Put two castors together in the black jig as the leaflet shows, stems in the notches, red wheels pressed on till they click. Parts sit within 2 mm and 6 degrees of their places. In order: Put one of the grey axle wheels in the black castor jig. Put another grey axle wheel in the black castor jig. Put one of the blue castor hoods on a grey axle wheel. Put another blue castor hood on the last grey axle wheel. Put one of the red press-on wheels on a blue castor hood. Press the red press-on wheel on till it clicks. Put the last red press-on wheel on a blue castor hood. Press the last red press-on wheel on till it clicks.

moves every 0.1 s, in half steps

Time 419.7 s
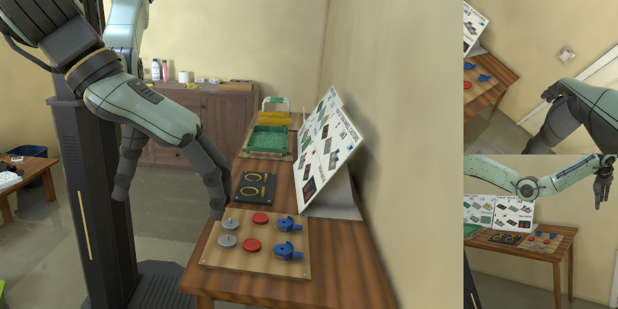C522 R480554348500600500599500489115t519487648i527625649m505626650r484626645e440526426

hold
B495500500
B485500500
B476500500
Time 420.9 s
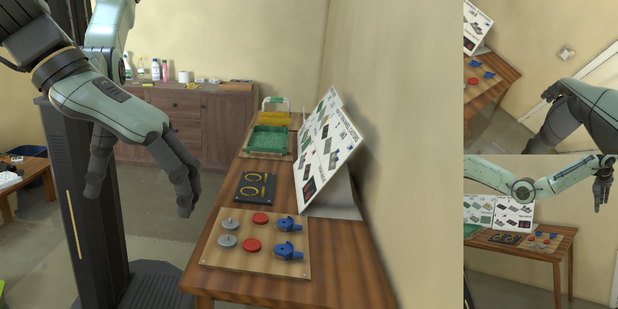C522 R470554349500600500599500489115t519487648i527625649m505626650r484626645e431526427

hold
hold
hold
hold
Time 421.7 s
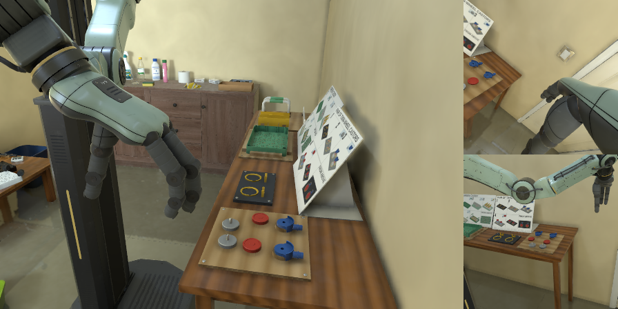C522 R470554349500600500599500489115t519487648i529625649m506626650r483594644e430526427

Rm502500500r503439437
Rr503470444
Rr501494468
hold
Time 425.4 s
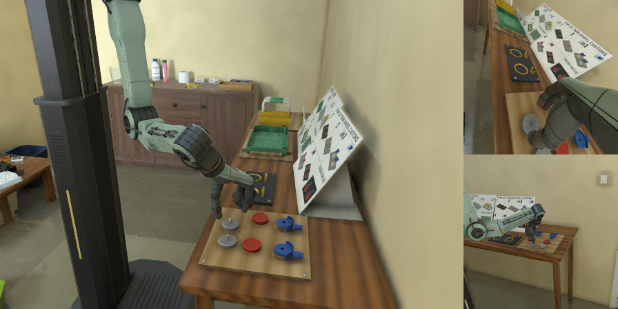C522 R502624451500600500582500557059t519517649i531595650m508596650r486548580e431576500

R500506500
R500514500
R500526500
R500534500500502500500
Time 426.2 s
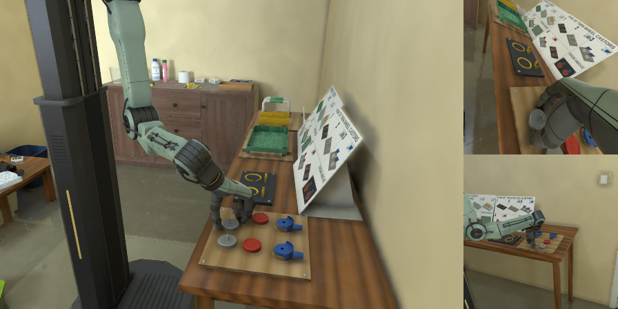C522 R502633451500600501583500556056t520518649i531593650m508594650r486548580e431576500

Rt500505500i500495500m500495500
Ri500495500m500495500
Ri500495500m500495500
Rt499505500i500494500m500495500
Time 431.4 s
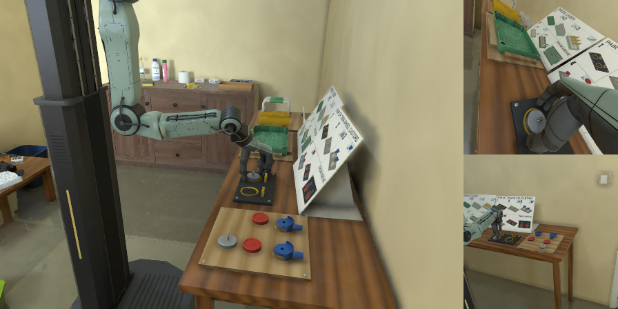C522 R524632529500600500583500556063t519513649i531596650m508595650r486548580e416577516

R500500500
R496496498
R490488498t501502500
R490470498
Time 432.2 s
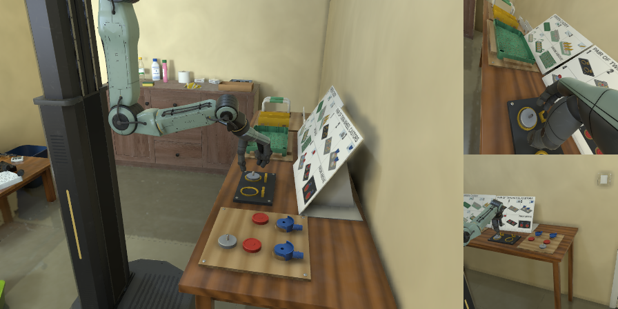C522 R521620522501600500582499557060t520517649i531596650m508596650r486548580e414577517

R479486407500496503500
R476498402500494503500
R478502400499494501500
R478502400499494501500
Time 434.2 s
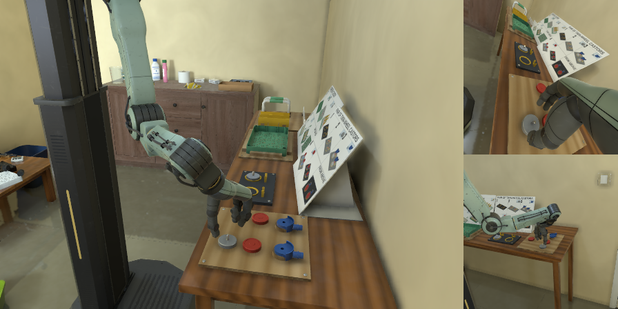C522 R500624432500600501572499569060t520517649i531596650m508596650r486548580e439570482

R500502500
hold
R500500500
hold
R500506500
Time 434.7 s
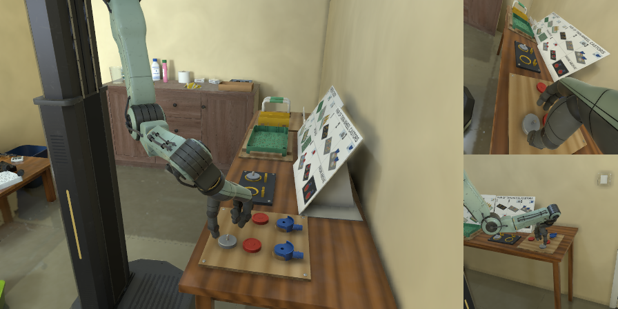C522 R500625432500600500573500569060t520517649i531596650m508596650r486548580e439570482

R500512500
R499520499
R499528499
R499528499
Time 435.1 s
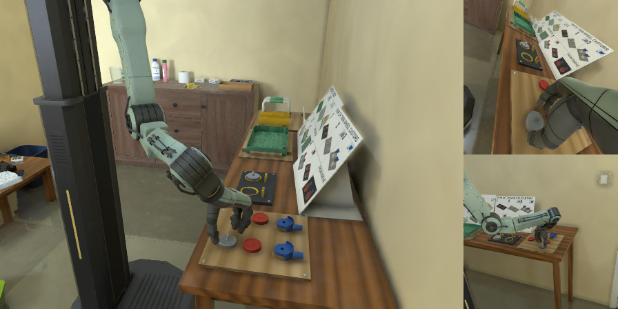C522 R499630432500600501573500569060t520517649i531596650m508596650r486548580e439570482

R500524497t500501500i500499500m500499500
R501516499t500504500i500495500m500496500
R500510500t500505500m500495500
Ri500495500m500495500
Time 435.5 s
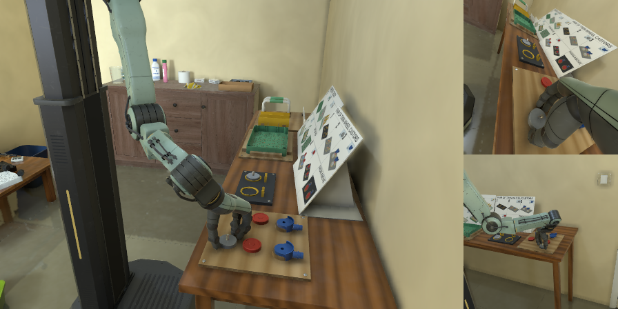C522 R499633431500600500573500569052t520521649i531591650m508592650r486548580e439570481

Rt499504500i500495500m500495500
R500500500t499504500i500495500m500495500
Rt500504500i500495500m500495500
Rt500499500i500495500m501500500
Rt500502500i500499500m500499500
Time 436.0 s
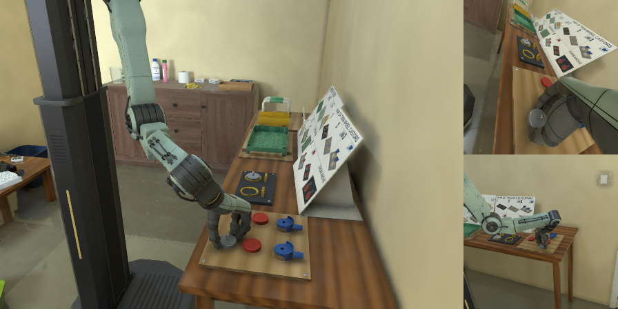C522 R499633431500600500573500569045t519523649i531586650m508587650r486548580e439570481

Rt501509498i499497499m500497499r500500498
R500494500t501516497i499495499m499494498r500500496
R500484500t501517497i499493499m500493498
R499466501i499491498m500492498r500500496
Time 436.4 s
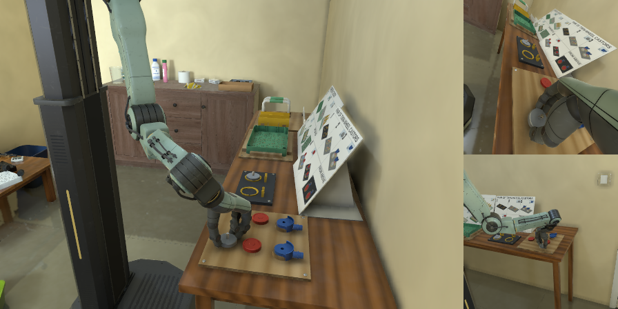C522 R499631431500600500573500569042t520525648i531586650m508587650r486548576e439570481

R501450504r500500497
R509448527500502500500m500492498r500500497
R515454557500504500500t501516497r500501497
R520468583500506500500
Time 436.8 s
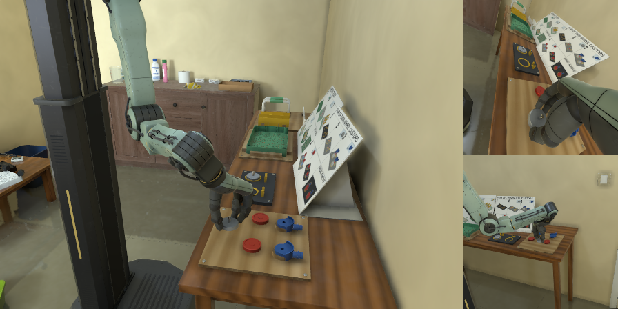C522 R501621437500600500574500568042t520525649i531585650m508586650r486549573e438572486

R525486594501506501500r500501497
R528498600503506500500
R526500599501506499500r500501497
R526500599501506499500
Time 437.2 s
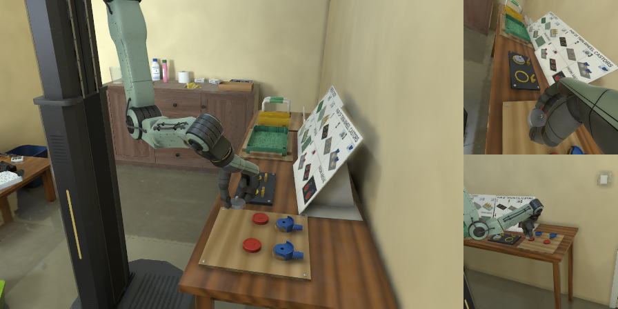C522 R506619459500600499577501564042t520525649i531585650m508586650r486550569e433576501

R526500599501506499500
R525500600501506499500t500516497r500501499
R525502600501506499500
R526502599501508499500
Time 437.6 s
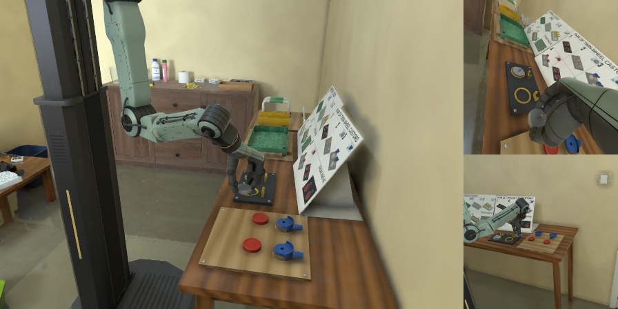C522 R512619481499600499580501560042t519525649i531585650m508586650r486551568e425577512

R526502596501508499500
R523510586503506497500
R517524569503504497500
R511536541501502499500
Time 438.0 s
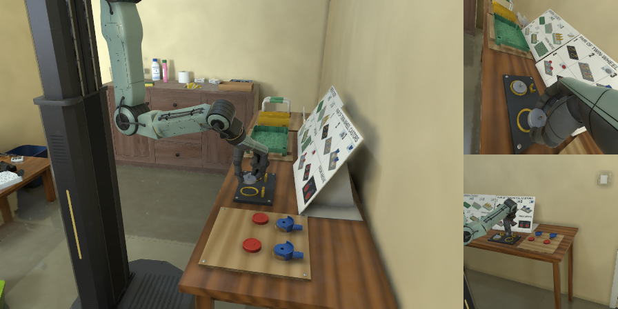C522 R517621500499600500583501556042t519525649i531585650m508586650r486551568e419577516

R505544514
R500536500
R499522499
R499512501
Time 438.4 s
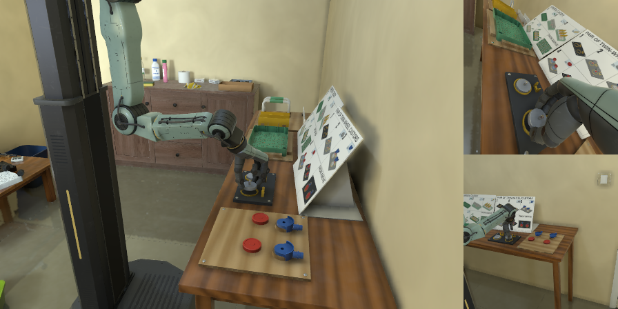C522 R517629502500600500583500556042t519525649i531585650m508586650r486551568e418577517

R500504500
hold
hold
R500502500
R501506499
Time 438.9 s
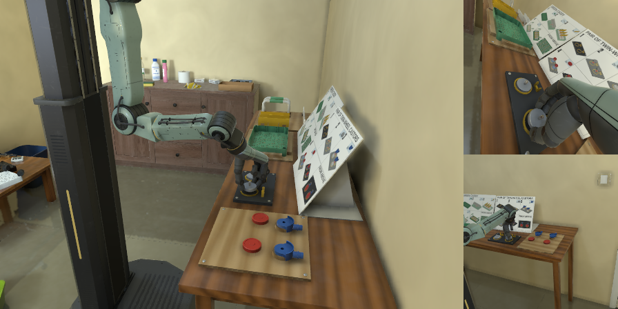C522 R517629502500600500583500556042t519525649i531585650m508586650r486551568e418577517

R501510499
R500512500t501512498i499495499m500494499
R500508500t500504500i500498500m500498500
R500504500t500499500i500501500m500501500
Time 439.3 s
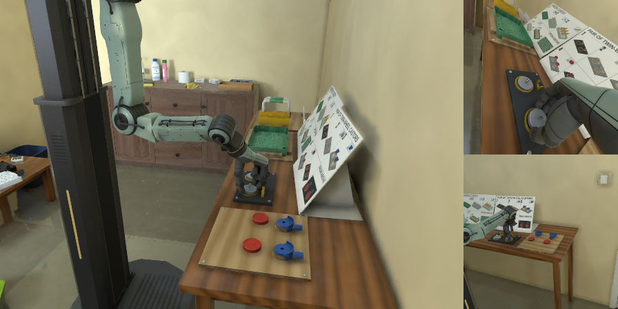C522 R518631501500600500583500556042t519525649i531585650m508586650r486551568e418577517

R500502500
Ri500501500
Rt500499500i500501500m500501500
Rt500497500i500503500m500503500
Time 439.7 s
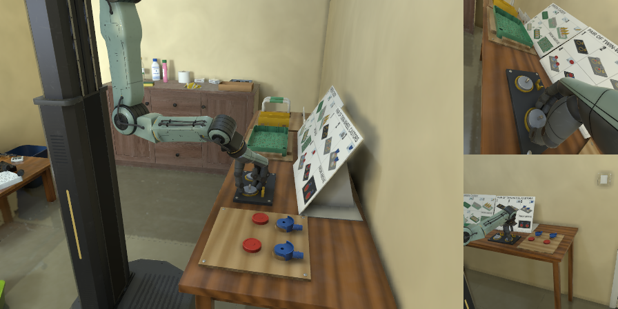C522 R518632501500600500583500556045t519523649i531587650m508588650r486551568e418577517

Rt500494500i500507500m500508500r500499503
Rt500494500i500508500m500510500r500498507
Rm500506500r500497508
Rr500498508
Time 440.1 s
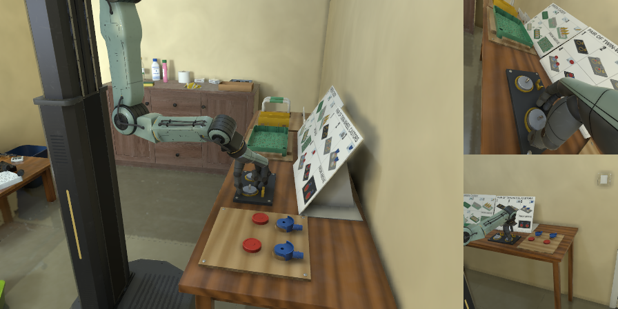C522 R518632501500600500583500556060t519517649i531595650m508597650r486549575e418577517

R500498500t501499500m500499500r500499505
R500492500r500500503
R500482500r500500502
R502464496
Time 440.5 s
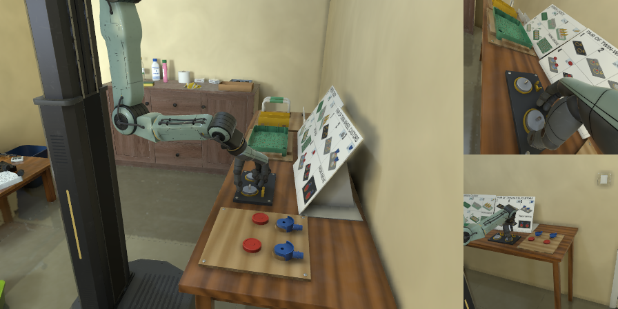C522 R518629501500600500583500556060t520516649i531595650m508596650r486548579e418577517

R505450490
R517452465
R530462436
R538478418
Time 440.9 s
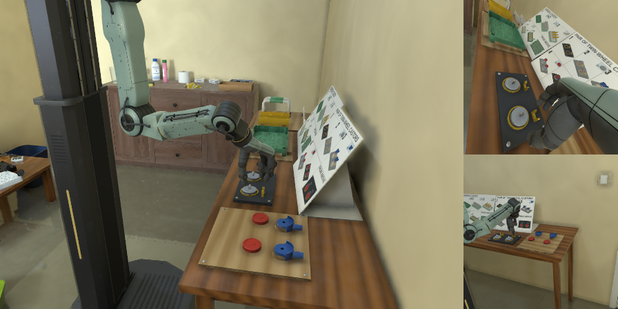C522 R522619491500600500583500556060t520516649i531595650m508596650r486548580e425577513

R541492409
R541498407
R540498408
R541498409
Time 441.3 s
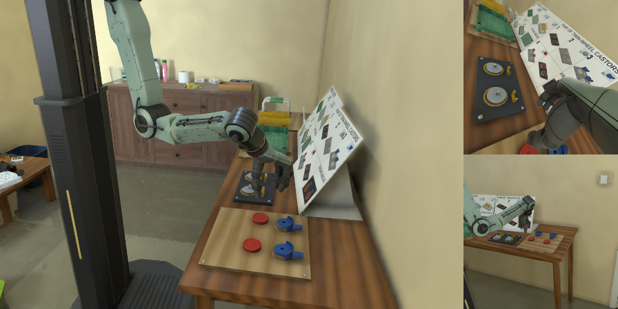C522 R532619471500600501583500556060t520516649i531595650m508596650r486548580e440575502

R540500411
R537502419
R531504430
R522514450
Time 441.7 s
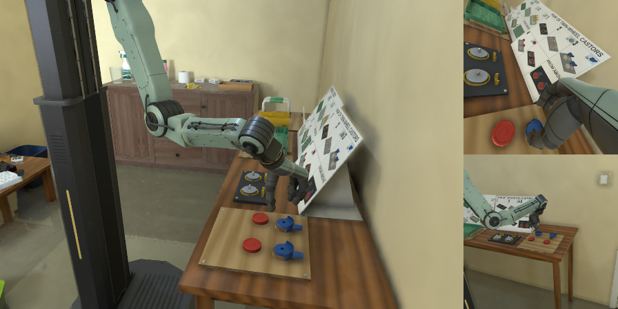C522 R540620454500600501583500556060t520516649i531595650m508596650r486548580e452569489

R514524471
R505522487
R500516497
R500508500
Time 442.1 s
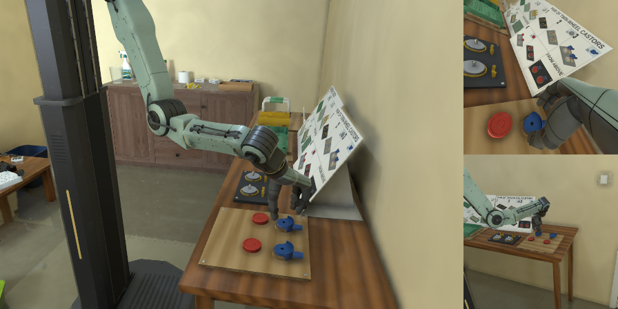C522 R541624451500600500583500556060t520516649i531595650m508596650r486548580e454567486

hold
hold
R500506500
R499512501
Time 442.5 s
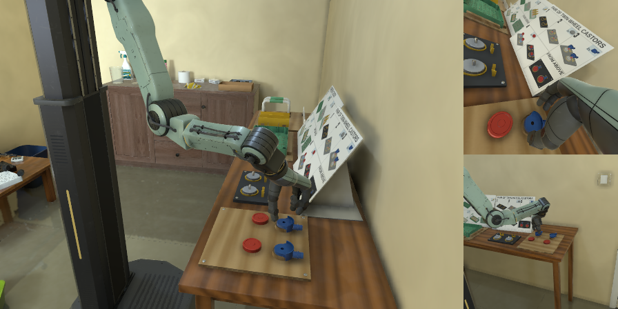C522 R541625451500600500583500556060t520516649i531595650m508596650r486548580e454567486

R499520501
R497524500
R497524500
R497520500t500502500i500498500m500498500
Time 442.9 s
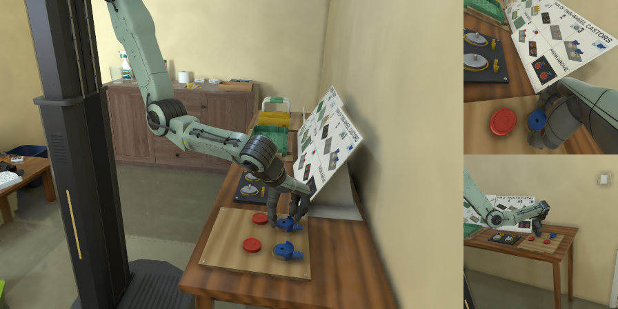C522 R540630451500600500583500556060t520516649i531595650m508596650r486548580e454568486

R499514501t500505500i500495500m500495500
R500508500m500495500
Rt500505500i500495500m500495500
Rt500504500i500495500m500495500
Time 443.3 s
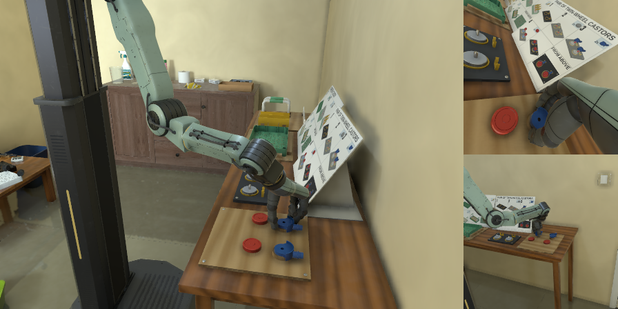C522 R540632451500600500583500556049t520522649i531589650m508590650r486548580e454568486

Rt500504500i500495500m500495500
Rt500504500i500495500m500495500
Rt500499500i500495500m500499500
Ri500498500m500501500
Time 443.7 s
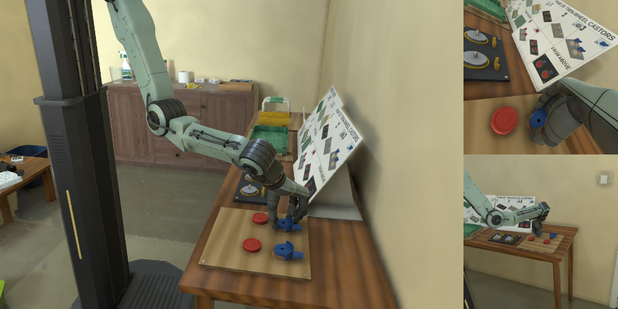C522 R540632451500600500583500556044t520522649i531584650m508587650r486548580e454568486

Rt500507499m500497499r500500499
R500492500t500513498i499496499m500494498r500500497
R500480500t501517497i499493498m500492498r500500496
R499460501m500492498
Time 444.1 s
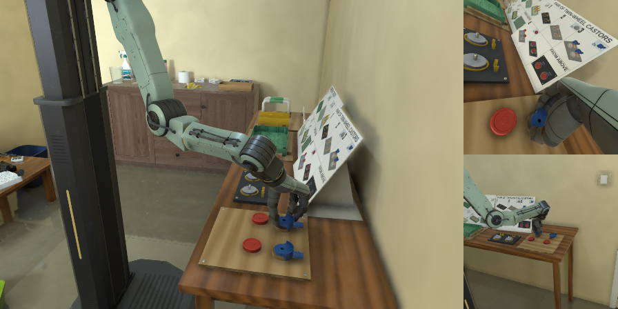C522 R540629451500600500583500556040t519525649i531584650m508586650r486548576e453568486

R497444508t501515497i499492498m500491497r500500496
R492444538m499491498
R486456570r500500497
R483474593r500501497
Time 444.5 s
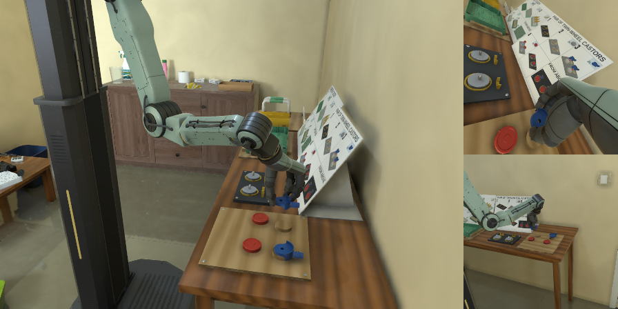C522 R538618462500600499583500556040t519525649i531583649m508586650r486548573e449571492

R479490604
R478500605r500501497
R479502604
R479502604i499493499r500501497
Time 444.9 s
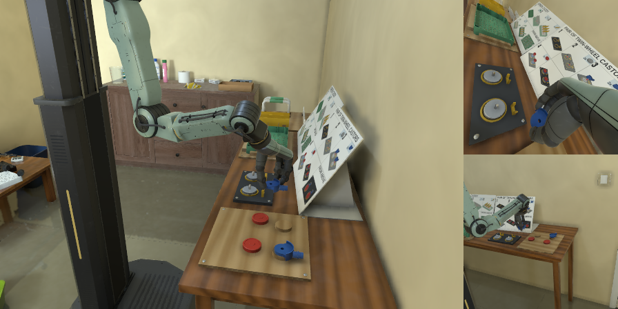C522 R533617485500600499583501556040t519525649i531583649m508586650r486549569e438575505

R478500605
R479500604
R478500603r500502499
R478500603
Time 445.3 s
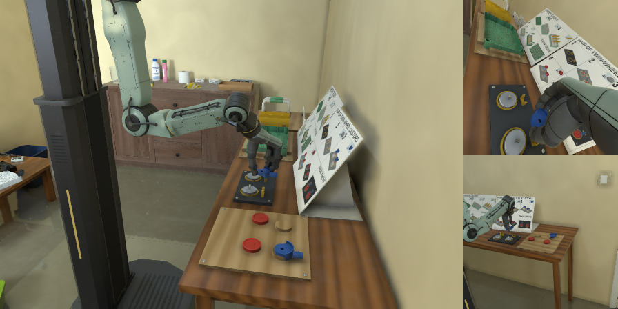C522 R528617508500600499583501556040t519525649i531583650m508586650r486551567e427577513

R480502601
R480506593
R482512580
R490526551
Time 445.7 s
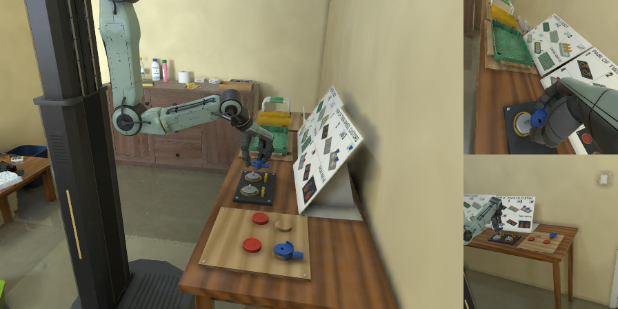C522 R524618526500600499583501556040t519525649i531583650m508586650r486552567e418577516

R496538523
R498534507
R501520501
R500508500
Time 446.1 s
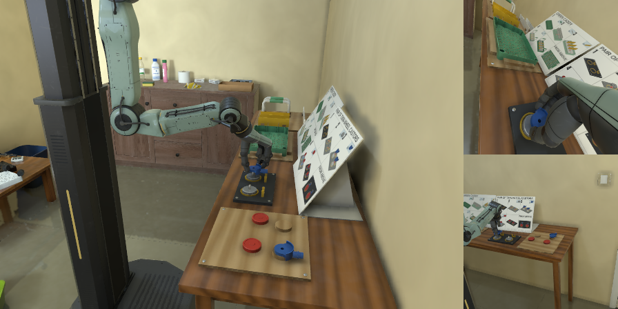C522 R523625529500600500583500556040t519525649i531583650m508586650r486552567e416577516

hold
hold
hold
R501504499500504500500
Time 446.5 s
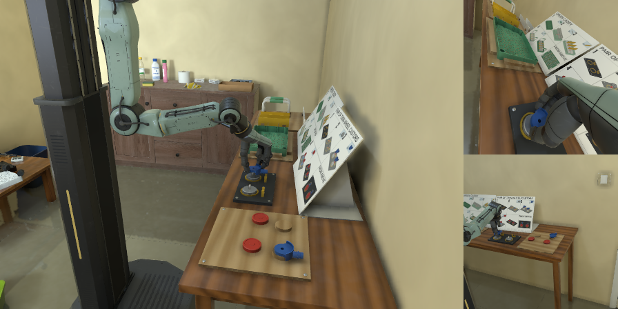C522 R523625529500600500583500555040t519525649i531583650m508586650r486552567e415577516

R500508500500506500500
R500512500500508500500
R500514500500512500500
R500516500
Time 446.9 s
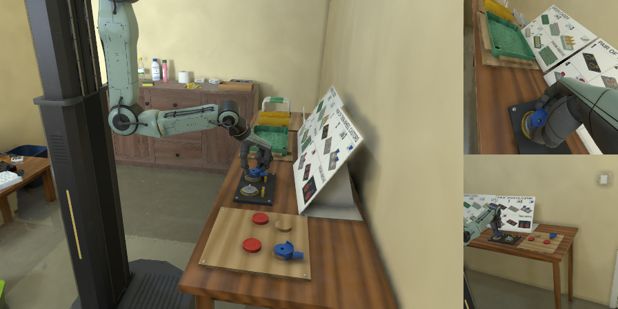C522 R523628529500600500587500549040t519525649i531583650m508586650r486552567e414577516

R500514500t501511498i499495499m500493498
R500510500t500504500i500498500m500498500
R500506500t500499500i500501500m500501500
hold
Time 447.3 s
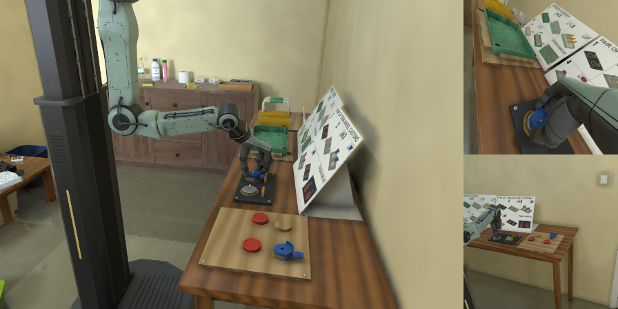C522 R523630529500600500587500549043t519524649i531584650m508587650r486552567e414577516

Ri500501500m500501500
Rt500499500i500501500m500501500
Rt500497500i500503500m500503500
Rt500493500i500509500m500507500r500498504
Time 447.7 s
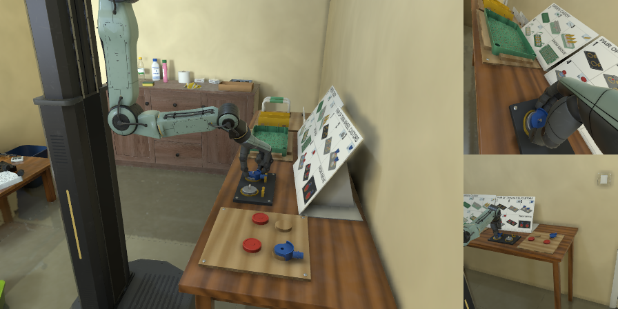C522 R523630529500600500587500549047t519522649i531586650m508589650r486552567e414577516

Rt500493500i500510500m500508500r500497507
Rt500496500r500497508
Rr500498507
R500498500r500500506
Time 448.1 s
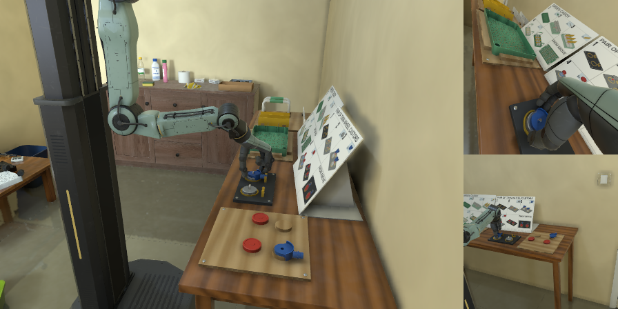C522 R523630529500600500587500549060t519516649i531595650m508596650r486548576e414577516

R500492500r500500504
R499480499
R500464492
R502452479
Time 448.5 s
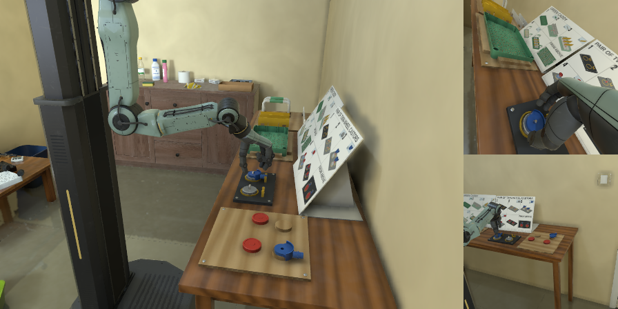C522 R523624528500600500587500549060t519516649i531595650m508596650r486548579e414577516

R506458448
R508472418
R512484401500498500500
R512496396
